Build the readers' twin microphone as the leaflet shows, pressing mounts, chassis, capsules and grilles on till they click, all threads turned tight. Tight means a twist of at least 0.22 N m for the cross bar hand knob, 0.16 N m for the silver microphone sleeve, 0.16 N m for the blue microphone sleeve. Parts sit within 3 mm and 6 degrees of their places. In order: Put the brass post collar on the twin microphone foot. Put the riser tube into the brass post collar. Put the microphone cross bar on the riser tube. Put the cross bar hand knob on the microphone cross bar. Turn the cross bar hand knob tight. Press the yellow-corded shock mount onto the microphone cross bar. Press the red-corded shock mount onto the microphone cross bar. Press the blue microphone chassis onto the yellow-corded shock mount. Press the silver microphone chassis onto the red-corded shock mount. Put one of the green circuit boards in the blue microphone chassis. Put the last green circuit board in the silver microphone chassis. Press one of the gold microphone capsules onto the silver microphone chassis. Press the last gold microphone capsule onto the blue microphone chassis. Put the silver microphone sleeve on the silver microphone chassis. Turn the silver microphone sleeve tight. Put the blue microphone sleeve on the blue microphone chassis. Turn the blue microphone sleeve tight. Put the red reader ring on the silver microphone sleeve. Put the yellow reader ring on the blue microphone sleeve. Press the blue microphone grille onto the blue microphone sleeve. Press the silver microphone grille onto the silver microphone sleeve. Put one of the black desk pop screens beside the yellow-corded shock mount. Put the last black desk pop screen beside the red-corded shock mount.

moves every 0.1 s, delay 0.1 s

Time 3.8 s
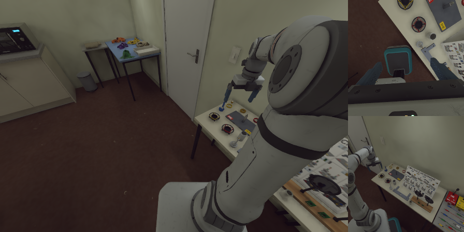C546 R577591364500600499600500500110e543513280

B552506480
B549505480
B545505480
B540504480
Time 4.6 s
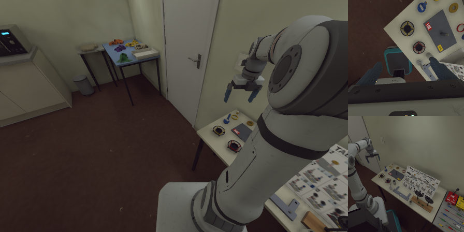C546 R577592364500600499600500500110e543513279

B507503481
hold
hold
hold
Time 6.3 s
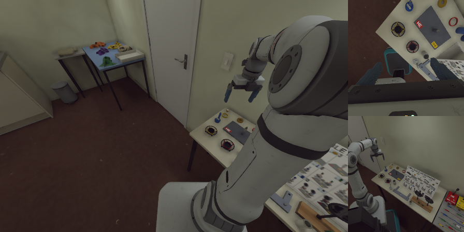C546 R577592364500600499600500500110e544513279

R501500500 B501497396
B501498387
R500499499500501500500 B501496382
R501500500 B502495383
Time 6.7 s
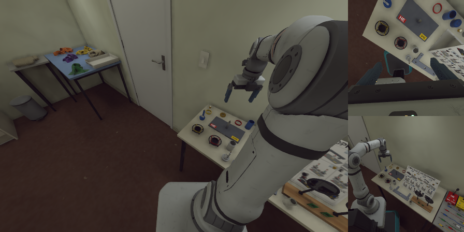C546 R577591364500600499600500500110e545513280

B501496381
B500494384
B502491394
B500492403
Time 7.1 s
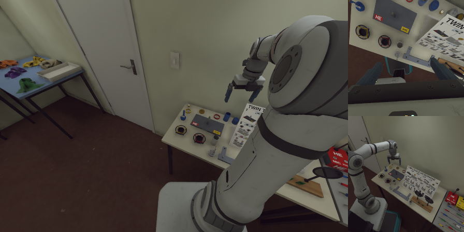C546 R578591364500600499600500499110e545513280

B498492411
B500488427
B498488440
R499500501 B497488452
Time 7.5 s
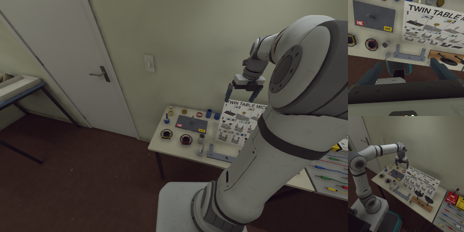C546 R577592364499600499600501499110e543514279

R496498499 B496487467
R500501501500499500500
hold
R497499499
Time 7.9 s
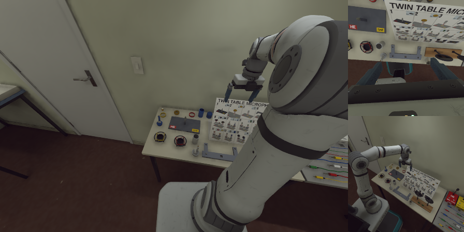C546 R577592364499600499600501500110e543513279

hold
hold
hold
hold
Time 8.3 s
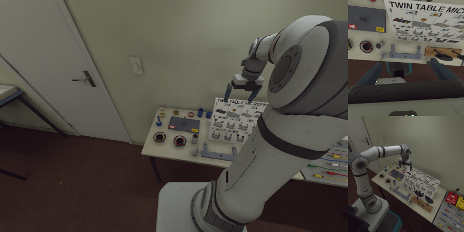C546 R577591364500600499600500500110e543513280

hold
R494506505500501500500 B500500500
R486514512500502500490
R477524522500503500500
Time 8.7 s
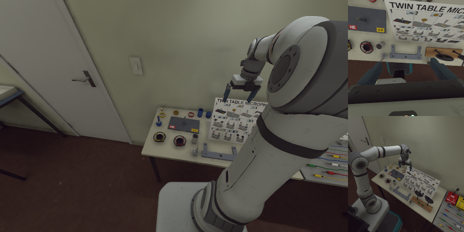C546 R574594367500600499600500499110e543514281

R471531527500503500482
R468534529501503500500
R467536531500503500491
R466536531500503500500
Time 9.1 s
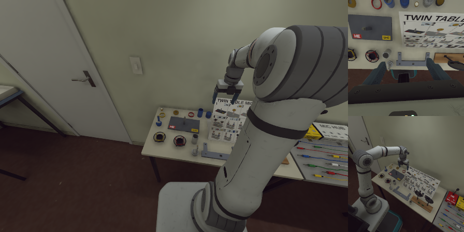C546 R562607378500600499600500495084e543517293

R466535531501502501494
R466535531501502501500
R467535531501502500495
R466536530501502500500
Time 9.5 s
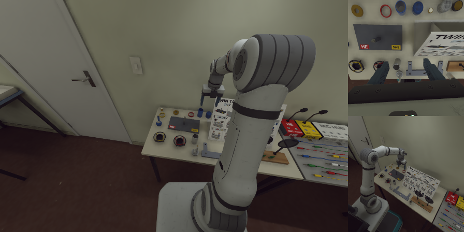C546 R548622390500600499600500491073e540522307

R466536530501502500495
R467535530
R467535531500501501495
R467535531500501501500
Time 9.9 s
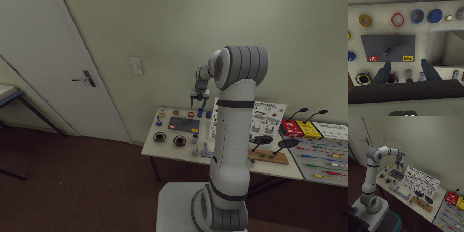C546 R534637403500600499599500489063e535531322

R467536531501502500500
R466536530501502500500
R466535530
R467535530
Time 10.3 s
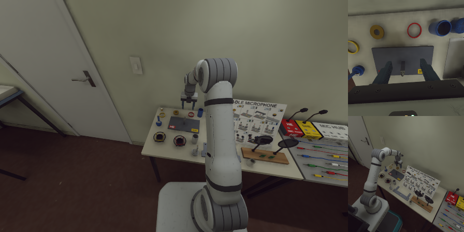C546 R520652415500600499599500487063e528544336

R467535530501501500500
R467535530
R469533529501502501500
R475527524
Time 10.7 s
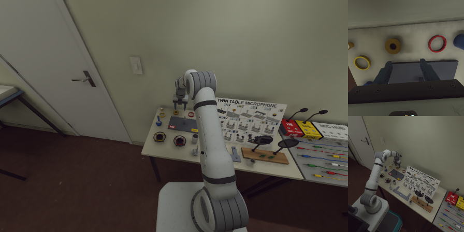C546 R506666427500600499599500485063e521561347

R482519517
R490509509
hold
R501499500500500500500
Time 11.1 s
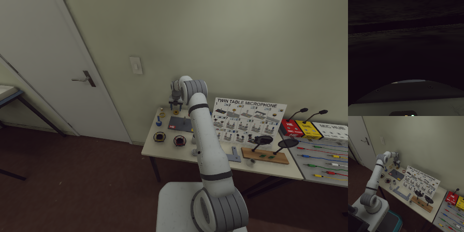C546 R501672432500600500599500485063e518569351

hold
hold
R500508501
R500516502
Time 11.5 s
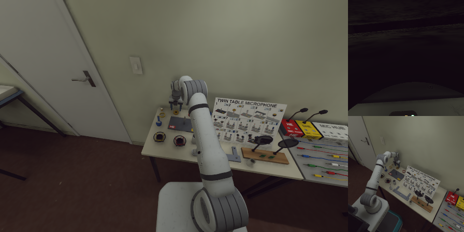C546 R501672432500600500599500485063e518569351

R500522501
R501520501
R501512500
hold
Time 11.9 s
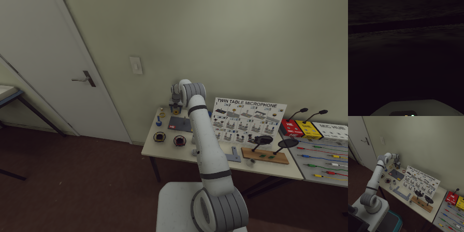C546 R502680432500600500599500485063e518574353

hold
R500499499500500500480
hold
hold
hold
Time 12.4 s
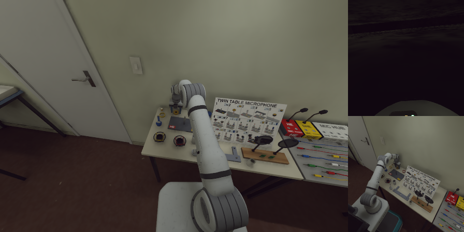C546 R502680432500600500599500485054e518574353

R500500500
hold
hold
R500500500500500500495
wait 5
R501492498
R502482495
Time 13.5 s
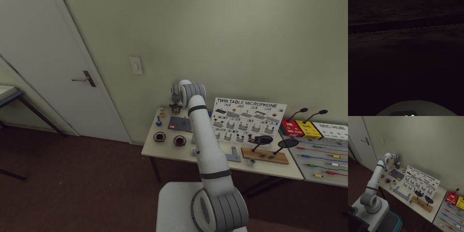C546 R502680432500600500599500485046e518573353

R506469487501499500500
R509461479
R513458472500498500500
R514459468
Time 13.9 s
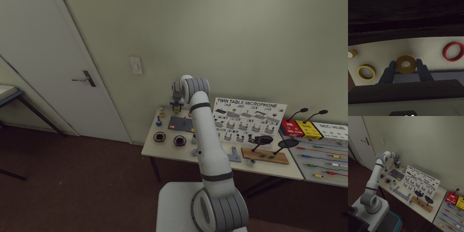C546 R504667426500600501599500486046e521558345

R516462465499498500500
R517466462
R519474459499498500500
R519482458500498499500
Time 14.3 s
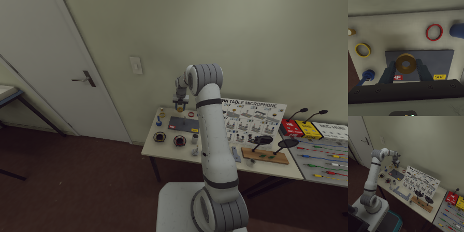C546 R511653412500600500599500488046e525541333

R516490464500498499500
R511495474
R506499487499499500500
hold
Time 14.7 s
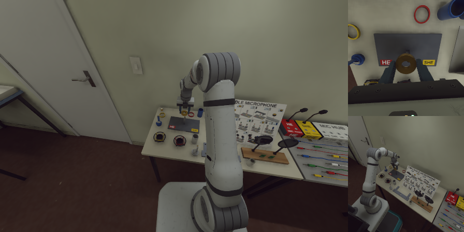C546 R517649399500600501600500491046e528534325

hold
R500499500
R500500500
R501507500
R501515500
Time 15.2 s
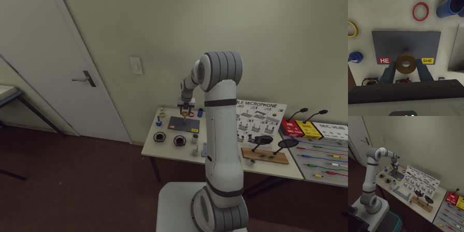C546 R517649399500600500600500491046e528534325

R501519500
R500517500
R500517500
R500518500
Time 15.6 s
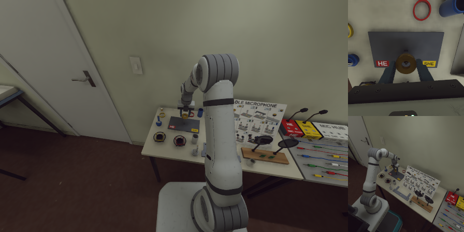C546 R518657398500600500600500491046e527537329

R500525500
R500531500
R500533500
R500529500
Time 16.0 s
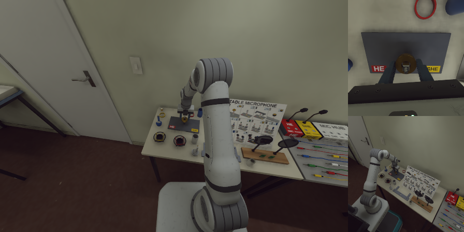C546 R518668398500600500600500491046e526543335

R500521500
R500513500
R500506500
hold
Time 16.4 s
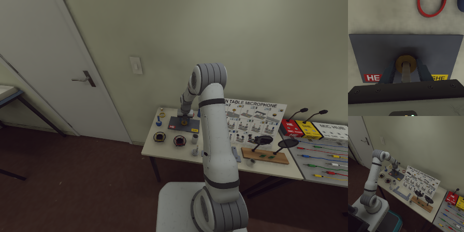C546 R518676399500600500600500491046e526547338

hold
R500501500500500500510
hold
hold
hold
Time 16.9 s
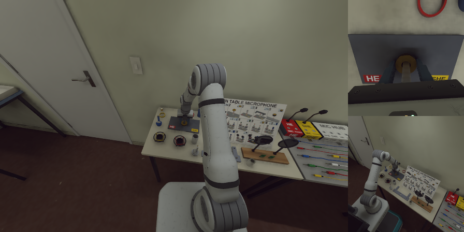C546 R518676399500600500600500491054e526547338

hold
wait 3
R501492498
R502485494
R507479482500501500500
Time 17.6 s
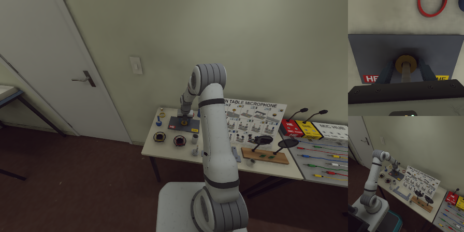C546 R518675398500600500600500491056e526545336

R513477469
R521476459
R528477454500501500497
R534480454
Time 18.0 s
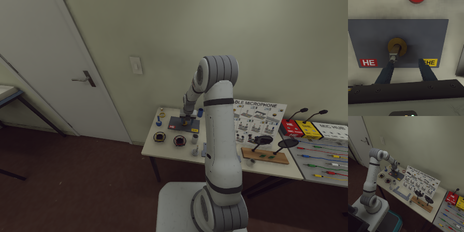C546 R524665385500600500600500490056e531533324

R539482456
R543486459499501500500
R546489462
R549493465
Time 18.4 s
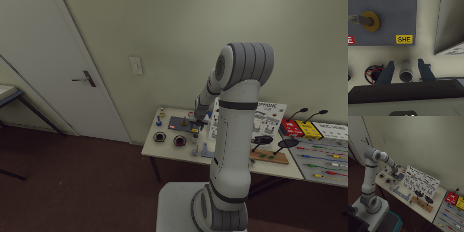C546 R541659368499600500599501488053e540524311

R552496467
R554500470500501499500
R555502472500501499497
R555504472499501499500
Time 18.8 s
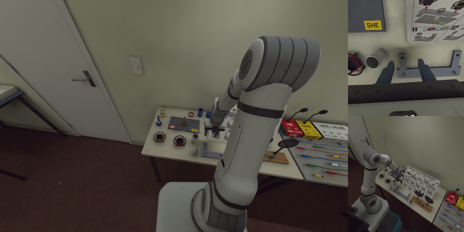C546 R561657355499600501599501488053e549521303

R555506472
R554507471
R553507469500501499500
R551506465
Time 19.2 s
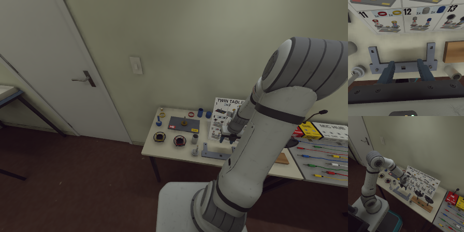C546 R583660343499600500599501487050e560522299

R549506463
R548505462499501499500
R547504464
R540503471
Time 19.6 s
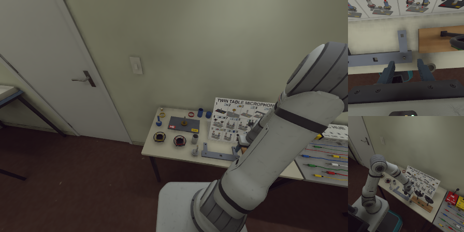C546 R603662329500600500599501485050e570523294

R530502480
R517501490
hold
R501500500
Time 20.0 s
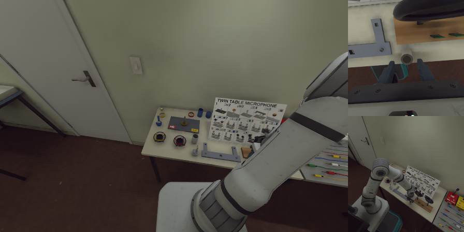C546 R613662321500600500599500485050e574524292

hold
R500500500500501500500
hold
R500503500
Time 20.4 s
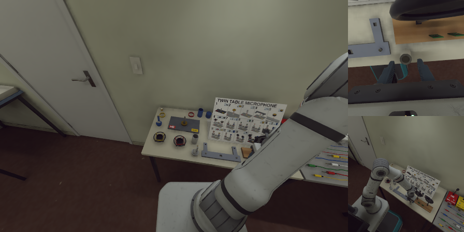C546 R613662321500600500599500484050e575524292

R500510501
R500517501
R500523500
R500523500
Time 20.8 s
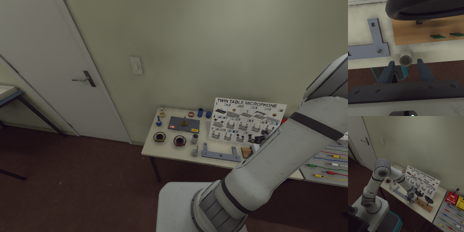C546 R613667322500600500599500484050e579527295

R500520500
R500514500
hold
hold
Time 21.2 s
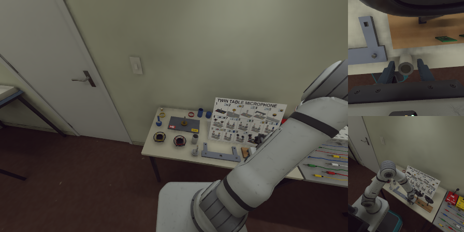C546 R613675322500600500599500484050e583531298

hold
R500500500500500500477
hold
hold
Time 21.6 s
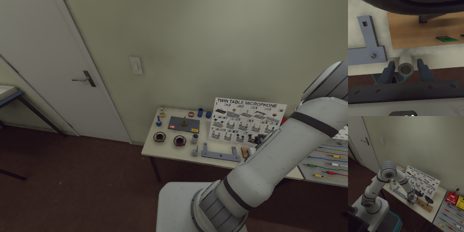C546 R613675322500600500599500484043e583531298

hold
hold
hold
hold
R500499500500500500495
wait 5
R497494502
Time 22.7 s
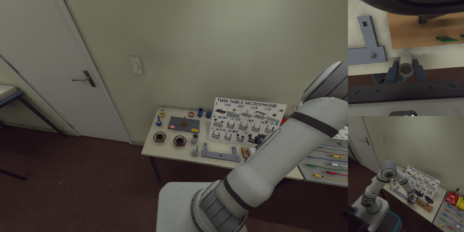C546 R613675322500600500599500484031e583531298

R492487504
R480480511500499500500
R467478517
R458477524500499500500
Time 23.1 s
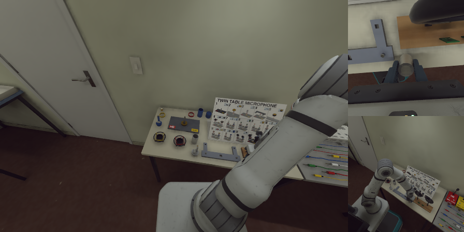C546 R606668326500600500599500485031e574526297

R455477528
R454479531500499501500
R454481533
R454484535501499501500
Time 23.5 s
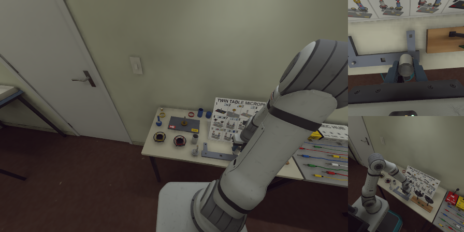C546 R587659338500600499599499486031e560521297

R455486537501499501500
R456488539
R457490541500499501500
R457492542
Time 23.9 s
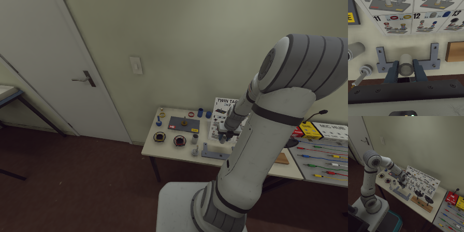C546 R569654353500600500599500487031e550520301

R457493542500498500500
R457493542
R457492542501499501500
R456492540
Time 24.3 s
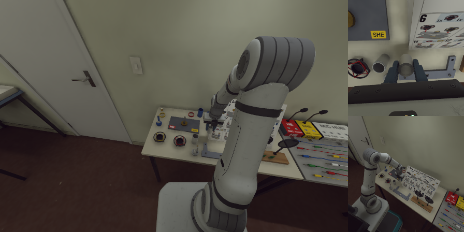C546 R552651369501600500599499489031e543523308

R456491539
R455490539500499500500
R455489539
R456490538
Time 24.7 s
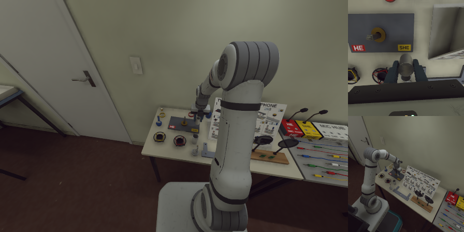C546 R533647385501600500599499490031e535527315

R458491536501499501500
R466493530
R476495522
R488498512
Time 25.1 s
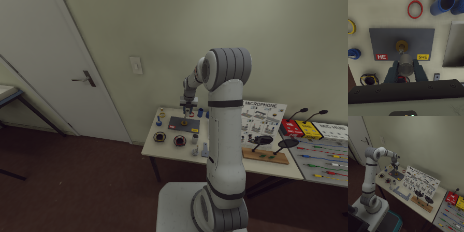C546 R519645397500600500600500491031e529531322

hold
hold
hold
hold
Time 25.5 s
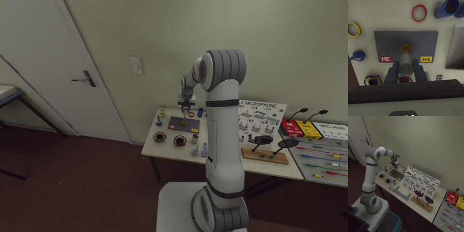C546 R518644399500600500600500491031e528532322

R500507500
R500515500
R500519500
R500517500
R500515499
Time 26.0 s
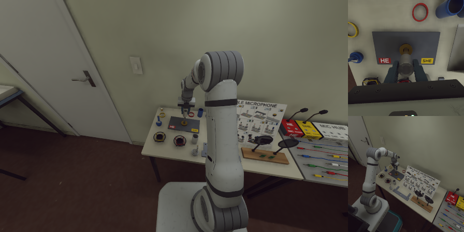C546 R518650399500600500600500491031e528535325

R500516500
R500522500
R500528500
R500529500
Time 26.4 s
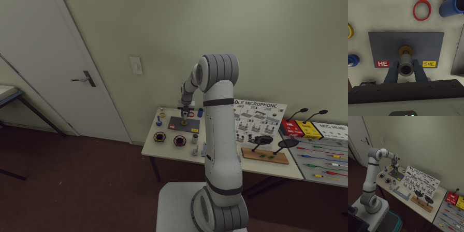C546 R518658399500600500600500491031e527538330

R500526500
R500519500
R500512500
R500505500
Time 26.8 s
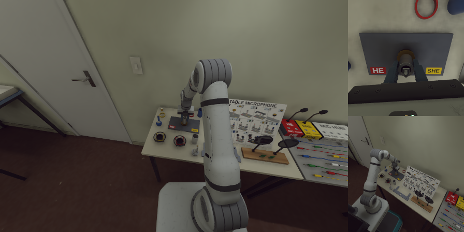C546 R518668398500600500600500491031e527542334

hold
hold
R500502500500500500510
R500502500500500500509
hold
